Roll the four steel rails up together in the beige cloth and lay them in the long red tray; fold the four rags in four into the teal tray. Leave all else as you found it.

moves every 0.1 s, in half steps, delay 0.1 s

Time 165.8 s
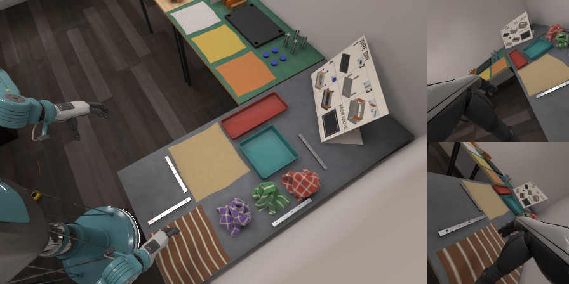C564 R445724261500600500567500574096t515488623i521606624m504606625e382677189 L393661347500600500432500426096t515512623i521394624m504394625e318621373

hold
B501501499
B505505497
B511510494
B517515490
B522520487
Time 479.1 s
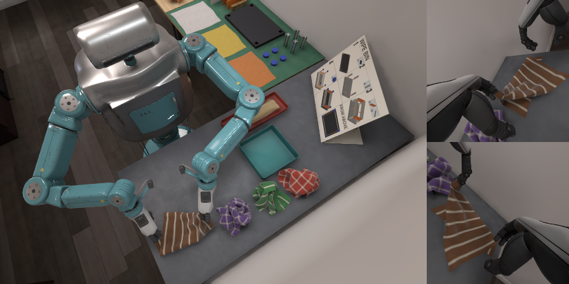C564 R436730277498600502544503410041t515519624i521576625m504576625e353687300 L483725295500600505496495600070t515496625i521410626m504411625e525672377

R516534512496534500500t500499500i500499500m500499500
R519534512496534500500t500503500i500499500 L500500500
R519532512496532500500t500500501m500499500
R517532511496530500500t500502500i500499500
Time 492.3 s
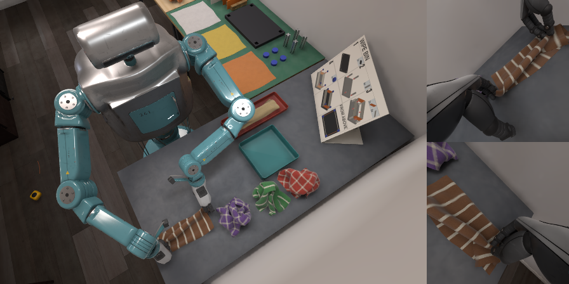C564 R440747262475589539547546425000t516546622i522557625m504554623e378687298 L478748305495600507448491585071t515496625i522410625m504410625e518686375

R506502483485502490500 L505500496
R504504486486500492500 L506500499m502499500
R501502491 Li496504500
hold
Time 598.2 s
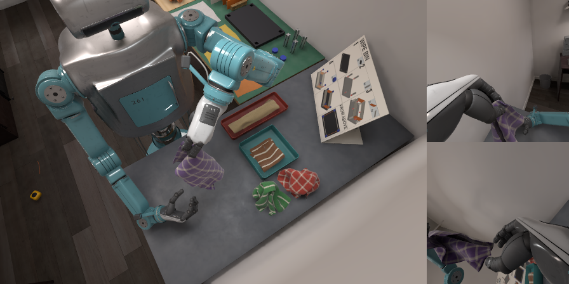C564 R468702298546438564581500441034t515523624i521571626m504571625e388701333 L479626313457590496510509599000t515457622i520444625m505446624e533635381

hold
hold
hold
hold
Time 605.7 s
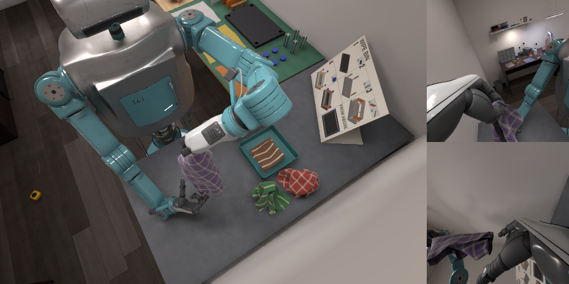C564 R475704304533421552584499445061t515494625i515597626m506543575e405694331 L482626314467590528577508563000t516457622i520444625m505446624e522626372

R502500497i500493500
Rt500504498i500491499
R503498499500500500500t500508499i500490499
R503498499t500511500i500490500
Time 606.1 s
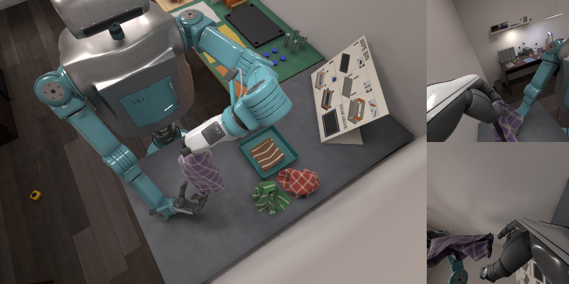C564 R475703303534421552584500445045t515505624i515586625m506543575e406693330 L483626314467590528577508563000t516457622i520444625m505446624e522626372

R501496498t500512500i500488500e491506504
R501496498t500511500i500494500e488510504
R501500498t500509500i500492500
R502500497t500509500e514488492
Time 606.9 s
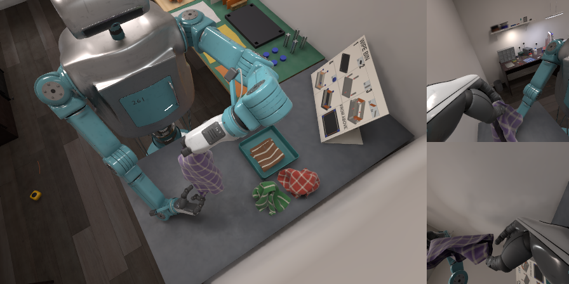C564 R476703303534421552584500445017t515525624i515570625m506543574e407692329 L483626314467590528577508563000t516457622i520444625m505446624e522626372

Rt500502500i500498500m500501500
Rt500506499i500493499m500500499
Rt501511497i501489497m500500497
Rt500499500i500501500m500500501
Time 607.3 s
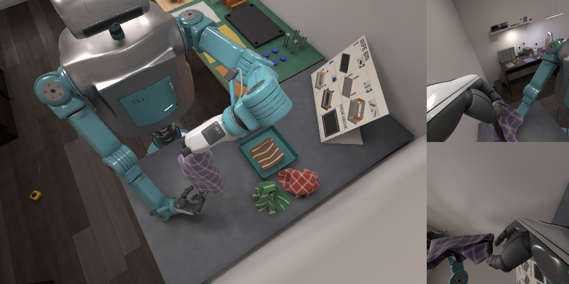C564 R476703303534421552584500445012t515528624i516566625m506544574e407692329 L483626314467590528577508563000t516457622i520444625m505446624e522626372

Ri499505501m500500501
Rt499492502
hold
hold
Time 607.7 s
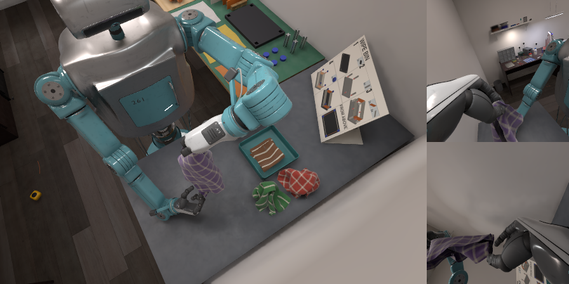C564 R476703303534421552584500445013t515527624i515567625m506543574e407692329 L483626314467590528577508563000t516457622i520444625m505446624e522626372

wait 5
R502500501
R503500502499500502500e490508505
R506498501496500502500e479518511
R505496503495500504500e471524513
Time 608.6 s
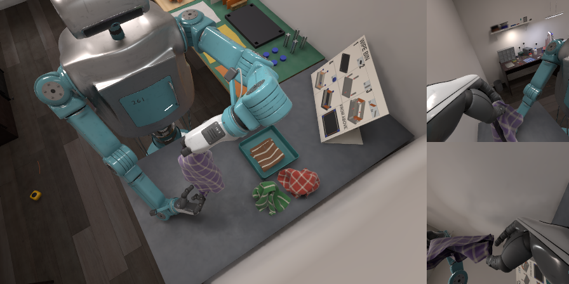C564 R476703303534422552584500445014t515526624i515567625m506543574e407692330 L483626314467590528577508563000t516457622i520444625m505446624e522626372

R505494503494502506500e464528515
R504490505492502505500
R501486506492502505500
R500486507492504505500
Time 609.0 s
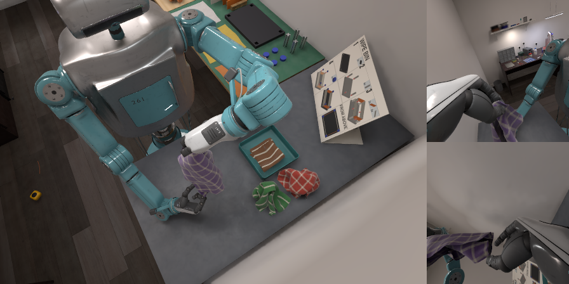C564 R478701304537426556583500445014t515526624i515567625m506543574e398699333 L482626315467590528577508563000t516457622i520444625m505446624e522626372

R499488506494504506500e468524520
R498490503
R497496501499502502500
hold
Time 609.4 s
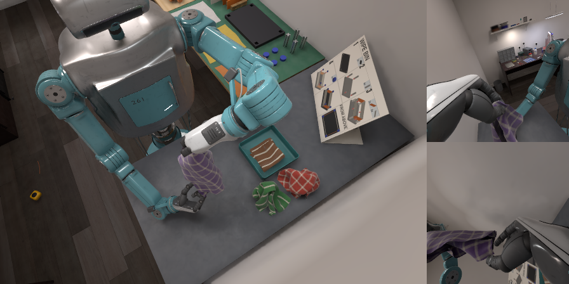C564 R478699305540429558582500443014t515526624i515567625m506543574e394702336 L483626315467590528577508563000t516457622i520444625m505446624e522626372

R500500500
hold
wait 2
R502494504t500502500i500499500
R505490508t501507499i501495499m500500499
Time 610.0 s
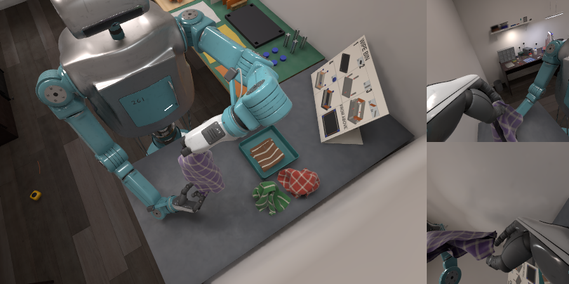C564 R477698305541429558582500443014t515526624i515567625m506543574e393702337 L483626314467590528577508563000t516457622i520444625m505446624e522626372

R504488509t500502500i500499500m500500501
R505490508t501507499i501494499m500500499
R503492502t499500501i499501501m500500501
R503492499t500501500i500499500
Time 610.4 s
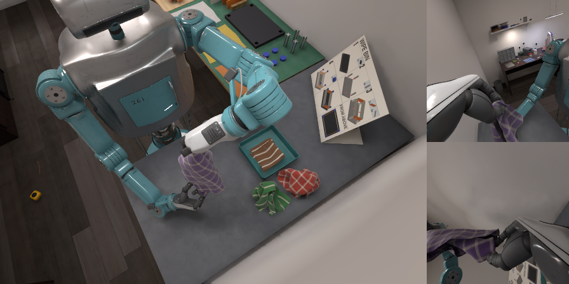C564 R479696307541429558582500443006t516532624i516563625m506543574e392703338 L483626314467590528577508563000t516457622i520444625m505446624e522626372

R501494498t500508498i501492498m500500498
R501496498t500503500i500497500m499500500
R502496497t500502501i500498501
R502494497i499500501m500500501
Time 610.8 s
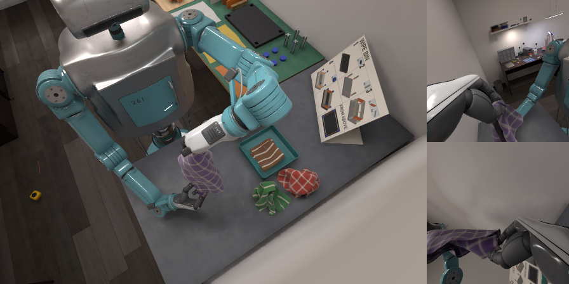C564 R479695307541429558582500443002t515535624i516560625m506543574e391703338 L483626314467590528577508563000t516457622i520444625m505446624e522626372

Rt501507498i501493498
Rt502518494i503483494m501500497
Rt500499500i500501501m500500501
Rt499496501m500500501
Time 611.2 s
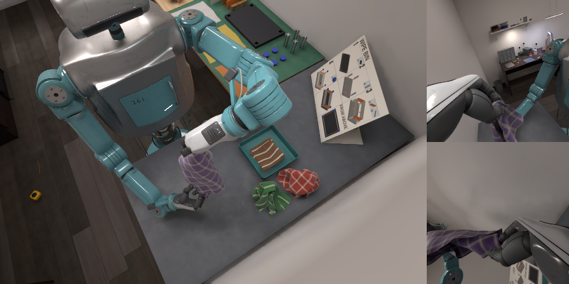C564 R479694306541429558582500443000t516539623i517554624m507543572e391703338 L483626314467590528577508563000t516457622i520444625m505446624e522626372

Rt500505499i500497499m500500501
Rt501515495i502486494m500500497
Rt502518494i503483493
Rt502520491i504482491m500500497
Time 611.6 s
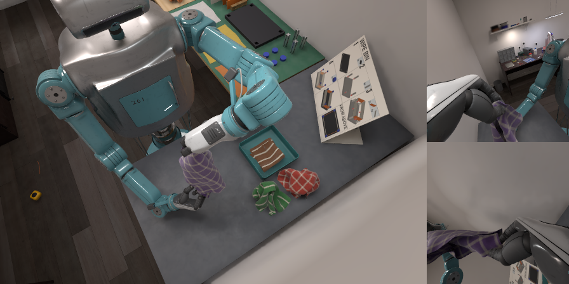C564 R479694306541429558582500443000t516542623i517553624m506543572e391703338 L483626314467590528577508563000t516457622i520444625m505446624e522626372

Rt502520491i504482491m500500497
Ri504481491m500500497
Rm500500497
Rm500500497
Rt502520491m500500497
Rm500500497
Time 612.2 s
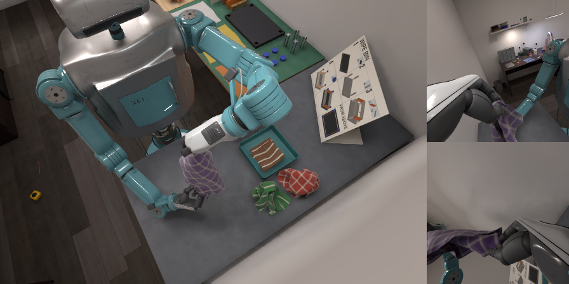C564 R479694306541429558582500443000t516542623i517552623m507544567e391703338 L483626314467590528577508563000t516457622i520444625m505446624e522626372

Rm500500497
Ri504481491
Rm500501498
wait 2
R493488493489502510500t502521490 L511510505502494501500
R486478489478504517500 L520518510502488501500
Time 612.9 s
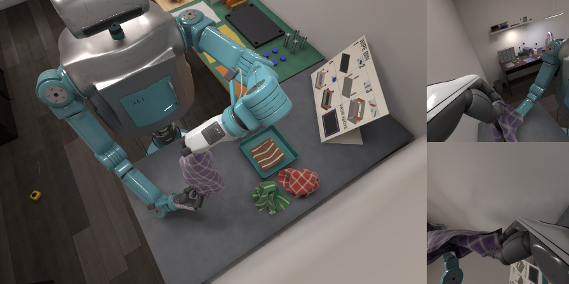C564 R479693306543432560582501442000t516542623i517552624m507545563e389704338 L483626315467590528576508564000t516457622i520444625m505446624e523627372

R482474487474506519500 L525522513502486501500
R482474487476508520500 L525522513502486501500
R481472488476508520500 L526524511504488500500
R483472489476506520500 L524524510504488500500
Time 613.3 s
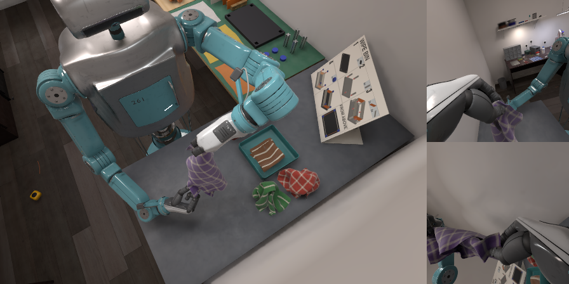C564 R475688304555452568578501438000t516542623i517552624m507545563e377704333 L489631317463589526569507572000t515457622i520444625m505446624e529633378

R483474489476506520500 L523522512502486501500
R483474489474506519500 L525522513502486501500
R483472489473506521500 L525522513502486501500
R483472489475506522500 L525522513503488499500
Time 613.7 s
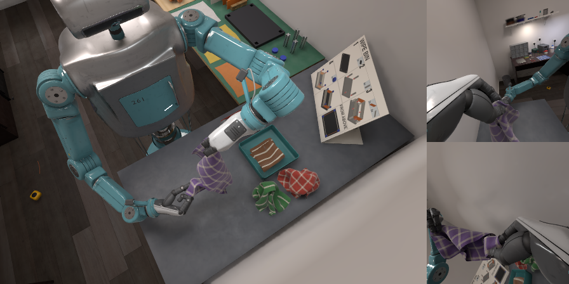C564 R472683302564474573575501434000t516542623i517552624m507545563e366699326 L494636320460589523561507579000t515457622i520444625m505446624e535638383

R483472489476508520500e449460454 L523522512504488500500
R485472490476508520500 L524524510503486502500
R487472490476506523500 L522526509503486502500
R491472492478506524500 L520526510503486502500
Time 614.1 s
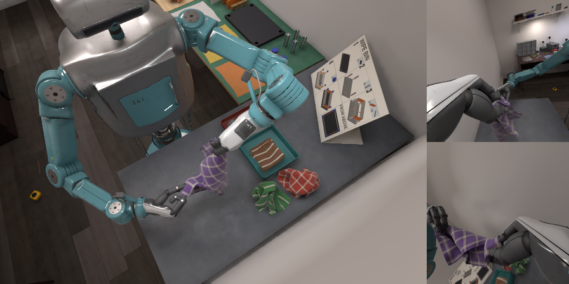C564 R469678299570498572572501430000t516542623i517552624m507545563e355689316 L499641322457588521553505585000t515457622i520444625m505446624e538642389

R490470494478508524500 L518526509503486502500
R490470494478510524500 L519526507503488502500
R490470494480510525500 L517526506504488505500
R490470494481508523500 L517528506504486505500
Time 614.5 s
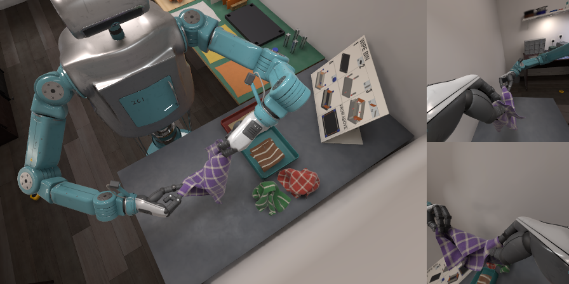C564 R467673298572522565567502425000t516542623i517552624m507545563e348673306 L502647324453586519545504589000t515457622i520444625m505446624e541646395

R490468494481508523500 L517528506503486502500
R492468495480508525500e492440476 L516528508503488502500
R492470495480510525500 L517526506504486505500
R492470495480510525500 L517528506504486505500
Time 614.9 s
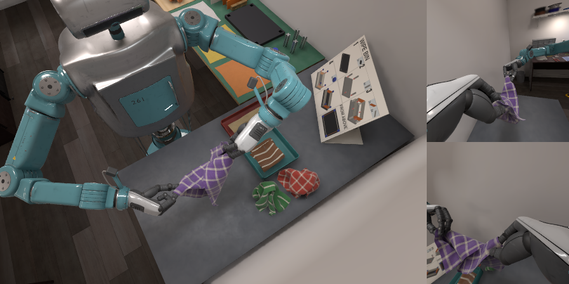C564 R465667296570544556561502421000t516542623i517552624m507545563e346661301 L506653325449584517535502594000t515457622i520444625m505446624e543650400

R492470495480510525500 L517528506503486502500
R493470493480510525500 L516526508503486502500e510508530
R493470496480510525500 L516526508504486505500
R495472497482508524500 L516526508504488505500
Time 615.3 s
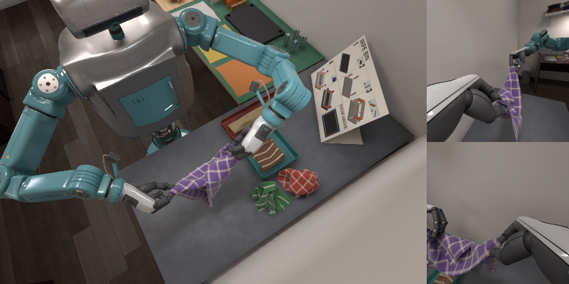C564 R463663295565562544556501417000t516542623i517552624m507545563e347656298 L509658326446583514526501596000t515457622i520444625m505446624e544652405

R497482498489504514500 L510518504
L504506500500498500500
R498500499499500502500
hold
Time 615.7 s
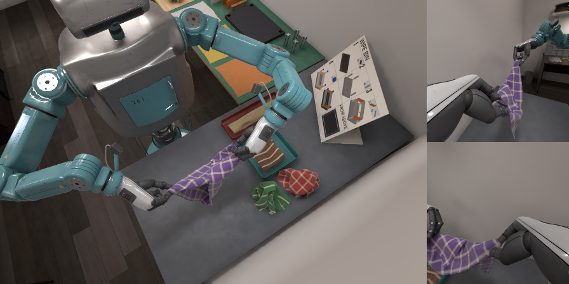C564 R462660294560571538553500415000t516542623i517552624m507545563e351651296 L510661327444582513522500598000t515457622i520444625m505446624e545654408

hold
hold
hold
hold
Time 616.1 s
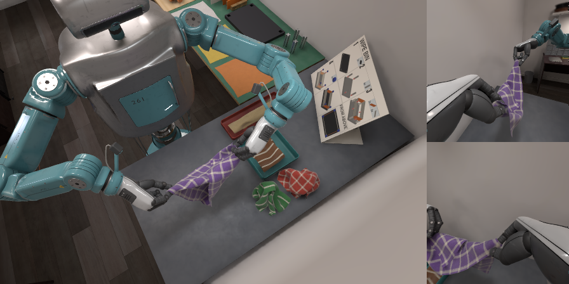C564 R462660294560571538553500415000t516542623i517552624m507545563e351651296 L510661327444582513522500598000t515457622i520444625m505446624e545654408

hold
hold
hold
hold
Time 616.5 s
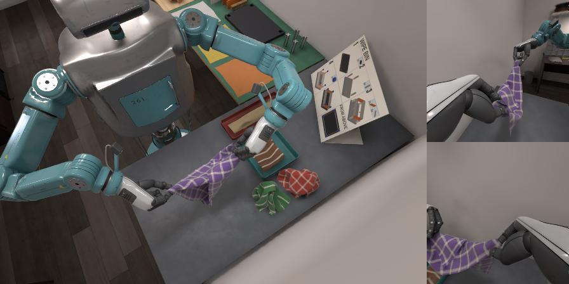C564 R462660294560571538553500415000t516542623i517552624m507545563e351651296 L511661327444582513522500598000t515457622i520444625m505446624e545654408

hold
hold
L500496500i500516493
L502494501t502487495i500511495m500503498
L502494501t500501500i500501499m499496500
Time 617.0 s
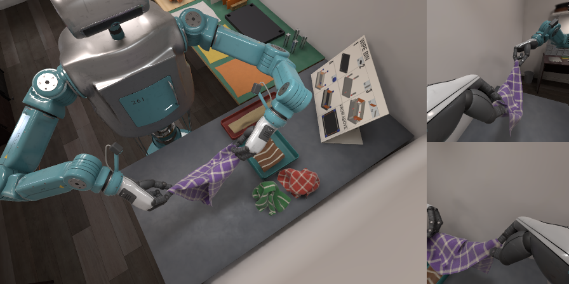C564 R462660294560571538553500415000t516542623i517552624m507545563e351651296 L511660327444582513522500597000t516457622i522445625m505446624e545654408

L503494502t499508502i499497500m499495501
L503494502t499516502i500491500m499489501
L503494502t500512502i500495500m500495501
L502494501t500510501i500492501m500493501
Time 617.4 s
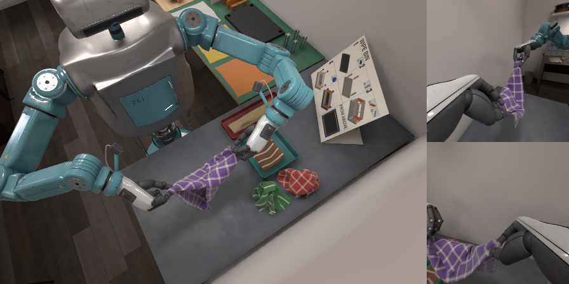C564 R462660294560571538553500415000t516542623i517552624m507545563e351651296 L511659327444582513522500598016t515469624i521438625m504437625e545653408

L502494501t500506500i500494500m500494500
Lm500495500
Lt500503500i500497500
hold
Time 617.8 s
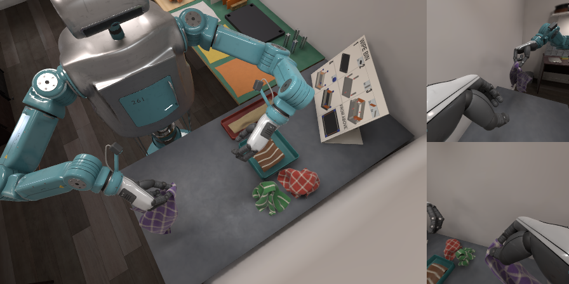C564 R462660294560571538553500415000t516542623i517552624m507545563e351651296 L511658327444582513522500598027t515474624i521433625m504432625e545653408

hold
hold
hold
hold
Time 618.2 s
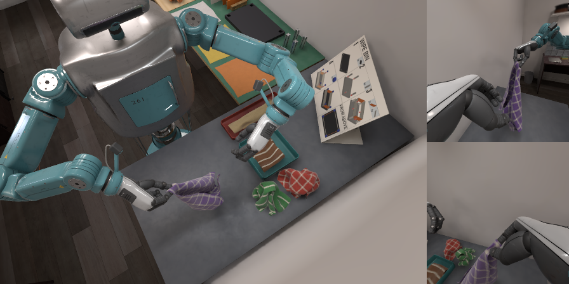C564 R462660294560571538553500415000t516542623i517552624m507545563e351651296 L511658327444582513522500598028t515475624i521432625m504432625e545653408

hold
hold
hold
hold
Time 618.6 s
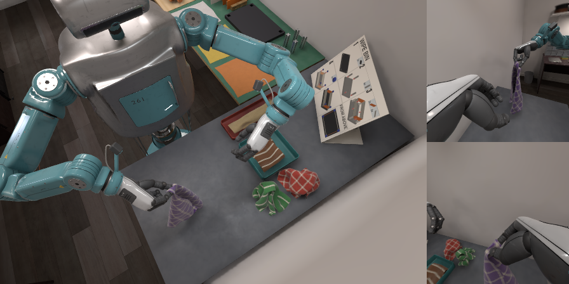C564 R462660294560571538553500415000t516542623i517552624m507545563e351651296 L511658327444582513522500598028t515475624i521432625m504432625e545653408

hold
hold
hold
Lt500505501i500494501m500504497
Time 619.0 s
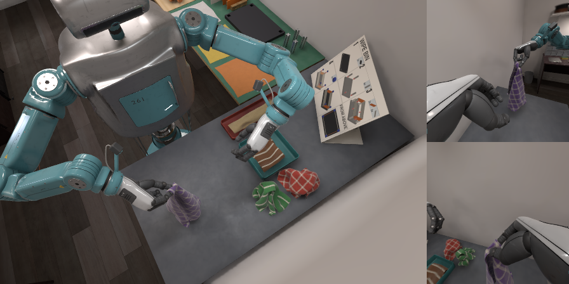C564 R462660294560571538553500415000t516542623i517552624m507545563e351651296 L511658327444582513522500598028t515475624i521432625m504432625e545653408

Lt500516502i498481502m501517485
Lt500529501i496471501m502525465
Lt501529499i495473498m502519456
Lt501523497i496481496m501507466
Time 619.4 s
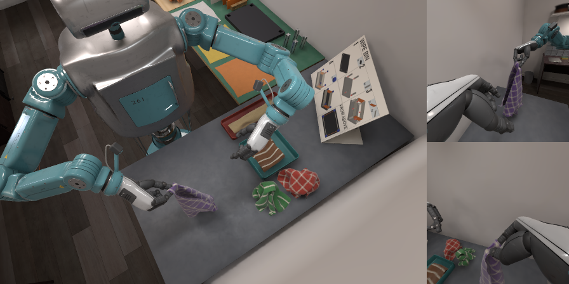C564 R462660294560571538553500415000t516542623i517552624m507545563e351651296 L511658327444582513522500598056t515500626i517403627m506456592e545653408

Li498491497m501500484
Lt500506498m500500494
hold
hold
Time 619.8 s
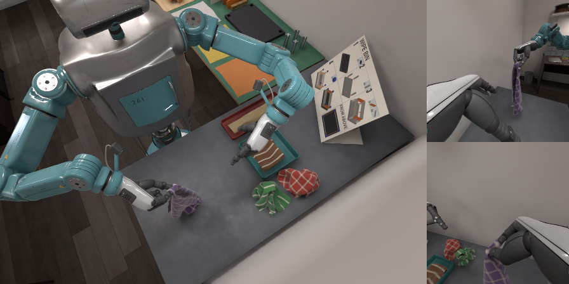C564 R462660294560571538553500415000t516542623i517552624m507545563e351651296 L511658327444582513522500598071t516512623i516396624m506457575e545653408

hold
hold
hold
hold
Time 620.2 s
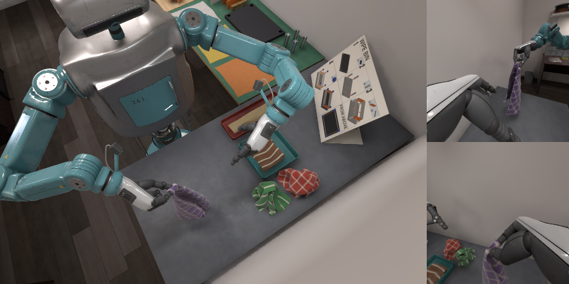C564 R462660294560571538553500415000t516542623i517552624m507545563e351651296 L511658327444582513522500598071t515512623i515395624m506457574e545653408

hold
hold
hold
hold
